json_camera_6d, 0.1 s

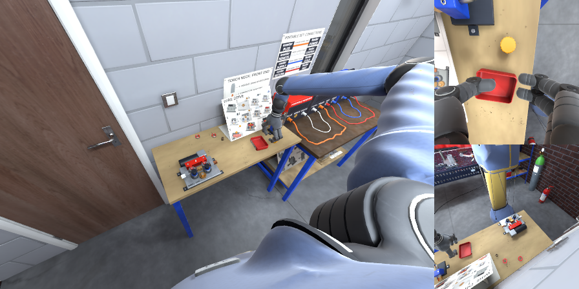R 349 -49 1056, 0 70 71, 42 65 -64, 39, tips 0 -32 158, 15 30 160, -15 30 159. Base. Camera 807, 0 -69 -72
{"arm": {"position": [0.349, -0.049, 1.056], "rotation": [0.909, -0.297, 0.291, 0.416, 0.648, -0.638], "gripper": 0.039, "thumb": [0.000, -0.032, 0.158], "index": [0.015, 0.030, 0.160], "middle": [-0.015, 0.030, 0.159]}, "base": [0.000, 0.000, 0.000]}

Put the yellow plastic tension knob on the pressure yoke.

{"arm": {"position": [0.388, -0.059, 1.074], "rotation": [0.954, -0.220, 0.202, 0.298, 0.684, -0.666], "gripper": 0.040, "thumb": [0.000, -0.032, 0.158], "index": [0.015, 0.031, 0.160], "middle": [-0.015, 0.031, 0.160]}, "base": [0.000, 0.000, 0.000]}
